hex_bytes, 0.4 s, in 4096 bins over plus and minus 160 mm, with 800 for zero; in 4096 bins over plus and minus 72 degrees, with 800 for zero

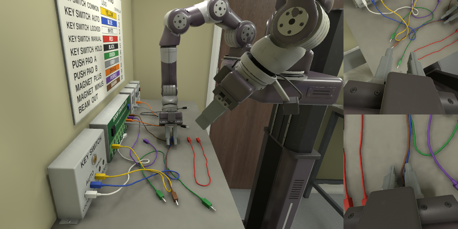R 15 395 707, 8 82 -57, -99 2 -10, 18. L 84 159 395, -47 82 34, 57 -2 82, 31. Base. Camera 419, 1 36 93, 100 -4 0

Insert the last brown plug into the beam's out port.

81D7EF7C58057FF7FBFFF800800800800800800ABC800800800
